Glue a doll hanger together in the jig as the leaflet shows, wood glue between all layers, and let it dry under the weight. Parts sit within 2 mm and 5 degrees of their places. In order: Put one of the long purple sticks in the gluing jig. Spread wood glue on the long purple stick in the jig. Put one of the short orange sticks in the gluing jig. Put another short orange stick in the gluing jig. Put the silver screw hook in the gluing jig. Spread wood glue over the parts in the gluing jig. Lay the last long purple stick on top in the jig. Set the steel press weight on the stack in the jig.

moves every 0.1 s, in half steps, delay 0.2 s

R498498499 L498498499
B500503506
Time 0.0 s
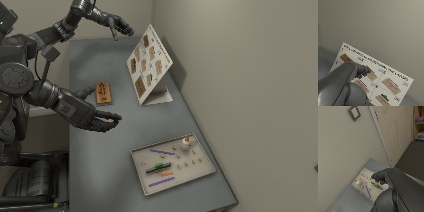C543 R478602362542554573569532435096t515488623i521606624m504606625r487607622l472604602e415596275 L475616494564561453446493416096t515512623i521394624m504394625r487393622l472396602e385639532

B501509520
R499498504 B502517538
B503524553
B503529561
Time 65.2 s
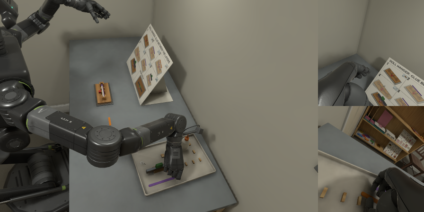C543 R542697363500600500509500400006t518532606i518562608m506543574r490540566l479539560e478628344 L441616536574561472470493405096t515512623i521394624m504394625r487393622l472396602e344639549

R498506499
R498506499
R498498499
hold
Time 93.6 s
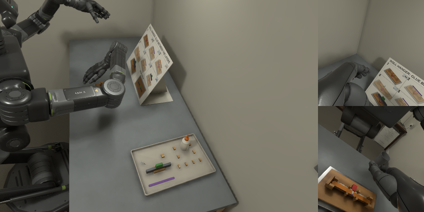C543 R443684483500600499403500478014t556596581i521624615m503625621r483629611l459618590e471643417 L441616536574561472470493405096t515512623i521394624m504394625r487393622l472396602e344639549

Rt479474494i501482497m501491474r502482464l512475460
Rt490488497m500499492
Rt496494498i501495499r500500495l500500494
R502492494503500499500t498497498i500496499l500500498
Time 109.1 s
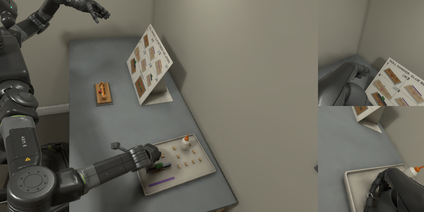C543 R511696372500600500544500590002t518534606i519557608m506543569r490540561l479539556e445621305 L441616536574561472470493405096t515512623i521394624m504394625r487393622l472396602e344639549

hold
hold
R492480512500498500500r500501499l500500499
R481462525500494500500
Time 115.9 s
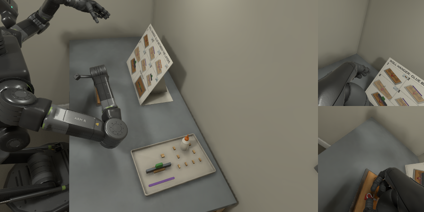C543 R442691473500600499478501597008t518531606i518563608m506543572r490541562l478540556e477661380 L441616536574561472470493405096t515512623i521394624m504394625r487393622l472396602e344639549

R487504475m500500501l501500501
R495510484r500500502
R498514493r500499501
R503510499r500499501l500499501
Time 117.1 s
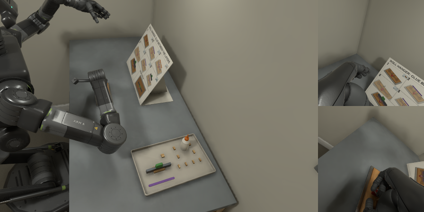C543 R440694469500600500478500597008t518531606i518563608m506543574r490540566l478540560e476662375 L441616536574561472470493405096t515512623i521394624m504394625r487393622l472396602e344639549

R496466499
R499460497
R501464498
R499478497
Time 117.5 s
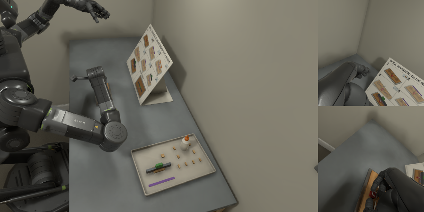C543 R440689469500600500478500597008t518531606i518563608m506543574r490540566l478540560e477661376 L441616536574561472470493405096t515512623i521394624m504394625r487393622l472396602e344639549

hold
R499498497
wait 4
R501500496
hold
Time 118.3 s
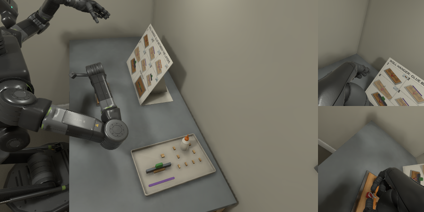C543 R440685469500600500478500597008t518531606i518563608m506543574r490540566l478540560e478659377 L441616536574561472470493405096t515512623i521394624m504394625r487393622l472396602e344639549

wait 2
Ri500500501
Rt500496506i499506508m499501506
Rt500483515i500520516m499506524
Rt498468517i502533515m498530544
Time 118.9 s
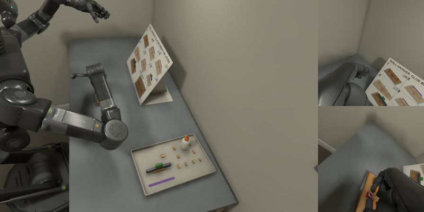C543 R440686468500600500478500597008t518530607i518564609m506543574r490540566l478540560e478659377 L441616536574561472470493405096t515512623i521394624m504394625r487393622l472396602e344639549

Rt499465510i504531507m497552541
Rt499475502i506520500m500549524
Rt498488498i505509498m503535506
Rm503516500
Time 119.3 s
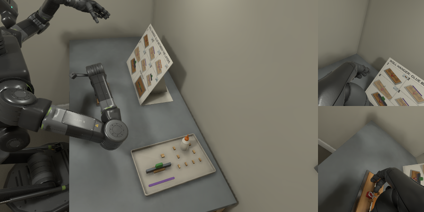C543 R440686468500600500478500597081t517495625i520600625m503582623r490540566l478540560e478659377 L441616536574561472470493405096t515512623i521394624m504394625r487393622l472396602e344639549

hold
hold
R499494497t500502501i500499501m500499500
R502476494t500511501i500489501m500493500
R507452492501502503500t500516501i500484501m500488500
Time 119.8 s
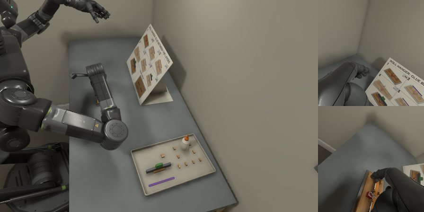C543 R440686468500600500478500597096t515488623i524606624m506606625r490540566l478540560e478659377 L441616536574561472470493405096t515512623i521394624m504394625r487393622l472396602e344639549

R523426482504508506500t500513500i500487500m500487500
R539410471506514508500t500507500i500496500m500488500
R556410457508520513500i500496500m500495500
R567420448512524516500t500502498m500496500
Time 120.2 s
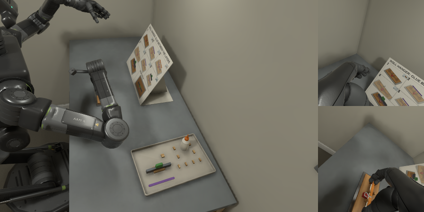C543 R442678467498600501480499598075t515502626i524591625m506594625r490540566l478540560e479655376 L441616536574561472470493405096t515512623i521394624m504394625r487393622l472396602e344639549

R579432439513526519500t500499500i500495500m500496500
R582442436514528521500t500504500i500496500m500495500r500500497l501500498
R587452433514530521500t500502500i500500501m500500501r499500500l501500500
R590460430514532521500i500501500m500502500r500500501e469478393
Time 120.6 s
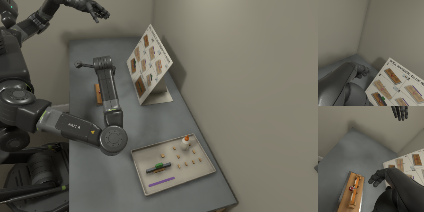C543 R454661458489599510496490599067t515505624i524587625m506587625r490540566l478540560e480649361 L441616536574561472470493405096t515512623i521394624m504394625r487393622l472396602e344639549

R592468431514532521500
R592474429515532524500
R592480429515532524500
R593484427515534524500
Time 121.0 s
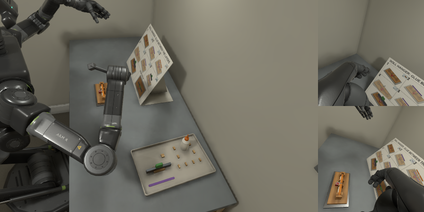C543 R472653445477595523519481596064t515507624i524586625m506587625r490540566l479539559e474645340 L441616536574561472470493405096t515512623i521394624m504394625r487393622l472396602e344639549

R592488429516534522500
R592492429516534522500
R593496427515534524500
R592500429515534524500
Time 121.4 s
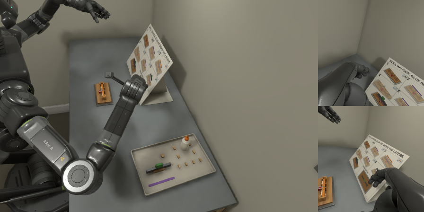C543 R490649431470587540544476587064t515507624i524586625m506587625r490540566l479539560e465641324 L441616536574561472470493405096t515512623i521394624m504394625r487393622l472396602e344639549

R590506428515534524500
R590510428515534524500
R590512428515532524500
R590516430516532522500e490490491
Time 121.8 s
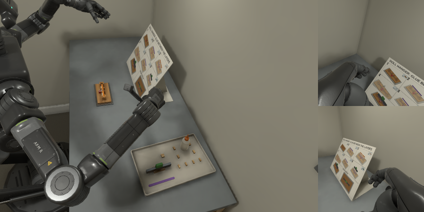C543 R509649418467576556567476571064t515507624i524586625m506587625r490540566l479539560e459637316 L441616536574561472470493405096t515512623i521394624m504394625r487393622l472396602e344639549

R588522430514534521500e497498497
R585526431514534521500e501508503
R582534434514532521500e509524511
R582542434514532521500e513530517
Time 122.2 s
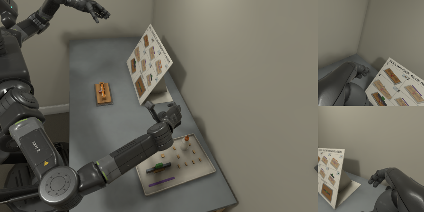C543 R527652404471564571584482551064t515507624i524586625m506587625r490540566l479539560e457635314 L441616536574561472470493405096t515512623i521394624m504394625r487393622l472396602e344639549

R579552439514530521500e514534521
R573560442513528519500
R562574451512526516500
R551582460510522514500
